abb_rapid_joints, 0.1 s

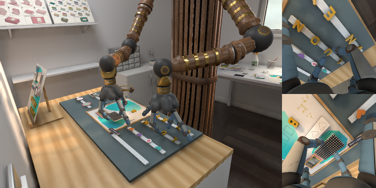R joints -4 33 -43 66 22 -91 43, 660 82 56, 0 0 -100, 100 0 0, 54, tips 0 -37 179, 139 0 164, 0 36 179, -135 0 167. L joints 77 48 -109 99 45 -82 33, 553 357 55, 0 0 -100, -100 -1 0, 38, tips 0 28 179, 146 0 157, 0 -29 179, -145 0 158. Torso joints 614. Base. Camera 1046 874 505, -55 -75 -36, -79 60 -6
T_ROB_R: MoveAbsJ [-4.2,32.7,-43.4,66.3,22.0,-90.9,43.2], vmax, fine, tool0;
T_ROB_R: g_MoveTo 54.3;
T_ROB_R: Set_thumb [0.0,-37.4,179.2];
T_ROB_R: Set_index [139.0,0.0,163.8];
T_ROB_R: Set_middle [0.0,36.5,179.1];
T_ROB_R: Set_ring [-134.7,0.0,166.7];
T_ROB_L: MoveAbsJ [77.0,48.3,-109.1,99.3,45.0,-82.2,33.1], vmax, fine, tool0;
T_ROB_L: g_MoveTo 37.5;
T_ROB_L: Set_thumb [0.0,28.4,178.6];
T_ROB_L: Set_index [146.3,0.0,157.3];
T_ROB_L: Set_middle [-0.1,-28.7,179.0];
T_ROB_L: Set_ring [-145.1,0.0,158.5];
Set_torso [614.0];
Set_base [0.0,0.0,0.0];

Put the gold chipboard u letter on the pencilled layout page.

T_ROB_R: MoveAbsJ [-4.3,32.5,-43.4,65.7,21.8,-90.2,43.0], vmax, fine, tool0;
T_ROB_R: g_MoveTo 39.6;
T_ROB_R: Set_thumb [0.0,-34.1,178.2];
T_ROB_R: Set_index [140.0,0.0,163.0];
T_ROB_R: Set_middle [0.0,32.2,178.0];
T_ROB_R: Set_ring [-135.4,0.0,166.1];
T_ROB_L: MoveAbsJ [76.9,48.0,-109.3,98.7,44.8,-81.7,32.9], vmax, fine, tool0;
T_ROB_L: g_MoveTo 38.2;
T_ROB_L: Set_index [146.2,0.0,157.8];
T_ROB_L: Set_middle [-0.1,-28.9,178.9];
T_ROB_L: Set_ring [-146.4,0.0,157.9];
Set_base [0.0,0.1,0.0];
